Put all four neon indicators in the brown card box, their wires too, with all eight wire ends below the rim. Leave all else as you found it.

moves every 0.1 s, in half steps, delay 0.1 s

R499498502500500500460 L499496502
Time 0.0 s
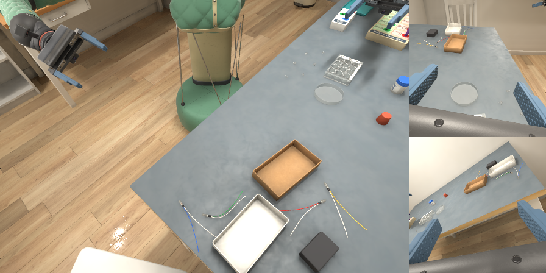C554 R418591376585523452447538424110e301596505 L610593416427530438439514578110e678551570

R509500490499498502460
R526504470498496506460
R545510449496494507460
R558516434495492509460
R565522426494490513461
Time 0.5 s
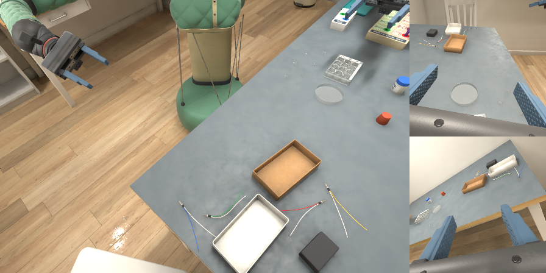C554 R425593367585526455448534422054e304599495 L610593415427530438439514578110e678550570

R565522426494490513500 L499498504
R564524430494492513500
R564526430494492513500e560510408
R562526429495490511500e566508407 L497496503
R562530429495490511500
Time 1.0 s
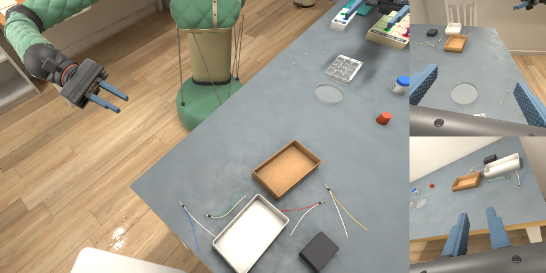C554 R443601346586534461453524415026e319603469 L610593416427530438439514578110e678550570

R562532427494492513500 L498496501
R564532428494492513500
R562532429494492513500
R562536429494490513500
R562534429494490513500
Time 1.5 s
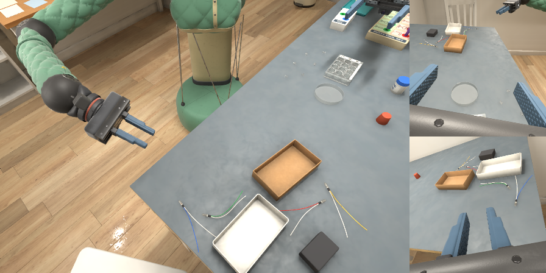C554 R461610326585542468459515410026e338606447 L610593415427530438439514578110e678550570

R562534429494492513500
R562534429494492513500
R562538429494492513500
R562540429495492511500
R559538430495492511500
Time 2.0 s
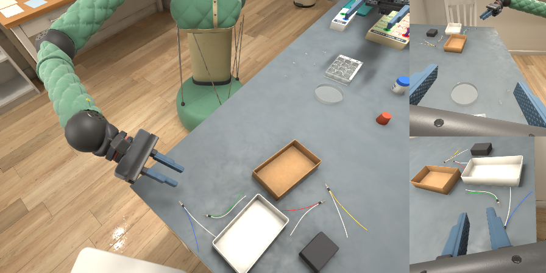C554 R478621306582550474466506406026e362607428 L610593415427530438439514578110e678550570

R552532439495492511500
R540524452495494509500
R523514472496498505500
R507504490497500503500
hold
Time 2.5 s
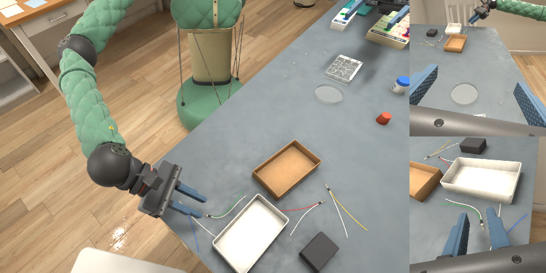C554 R489629293580555477472501404026e386607418 L610593415427530438439514578110e678550570

hold
hold
hold
hold
R496494505
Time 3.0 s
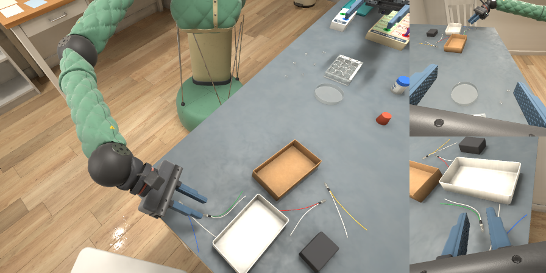C554 R490629293580556476472500404026e386606417 L610593416427530438439514578110e678550571

R494494505
hold
hold
hold
R508516500
R518536497
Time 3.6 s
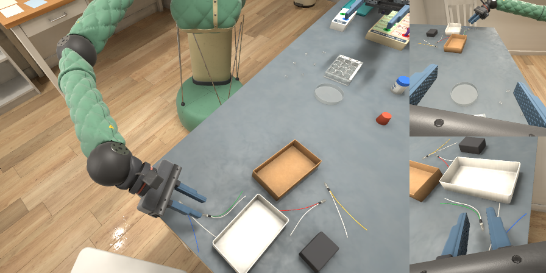C554 R489629293580556476471500404026e385606418 L610593415427530438439514578110e678550570

R520544498
R511536499
R506524502
R501514504
R499506504
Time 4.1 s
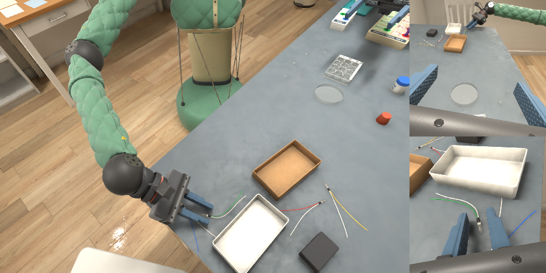C554 R493639292580556476471500404026e390611417 L610593415427530438439514578110e678550570

hold
hold
R499498502500500500481
hold
hold
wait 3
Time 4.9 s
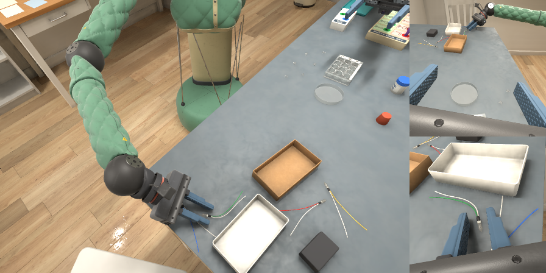C554 R493640292580556476472500404026e390612417 L610593415427530438439514578110e678550570

hold
hold
hold
hold
R499472502
R499442502
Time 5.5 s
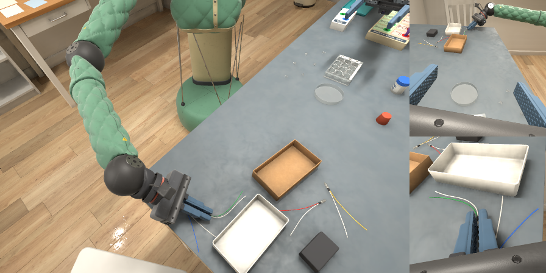C554 R493640292580556476472500404005e390612417 L610593415427530438439514578110e678550570

R505414506500498500500
R514402515500496500500e512452487
R535412528500494500500e517454486
R557426540500492500500
R573450550500492500500
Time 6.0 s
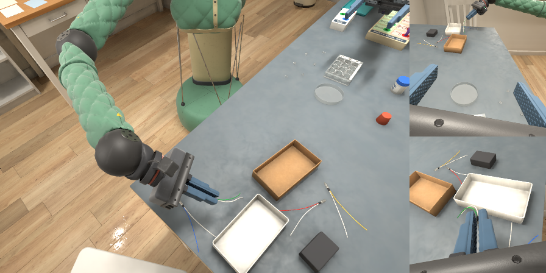C554 R499618296580556479475500403005e389601416 L610593416427530438439514578110e678550571

R582462554500490500500
R583474557500490500500
R583480557500490500500
R585488557500490500500
R583494557500492500500
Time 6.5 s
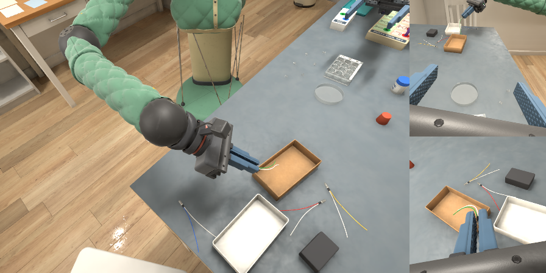C554 R522611310582556486483500401005e394597413 L610593415427530438439514578110e678550570

R571498549500494500500
R550498536500494500500
R527498521
hold
hold
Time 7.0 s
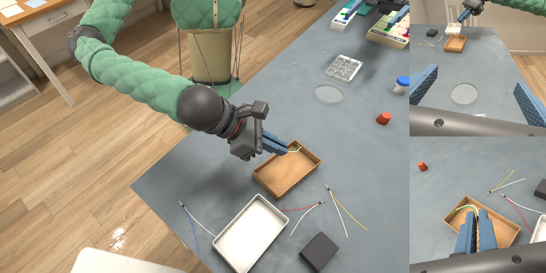C554 R536611319582557490488500401005e400597412 L610593415427530438439514578110e678550570

hold
hold
R499522502499500502500
R500548500
R506562495501500504500
R511562491501500504500
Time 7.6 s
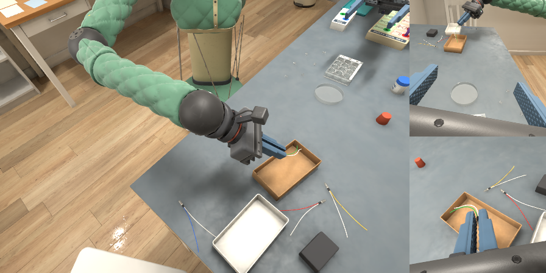C554 R536617319581557490488500401005e401599412 L610593416427530438439514578110e678550571

R519564487501500504500
R519556485499500504500
R514546488 L499496504
R508540494499502502500
R501530498
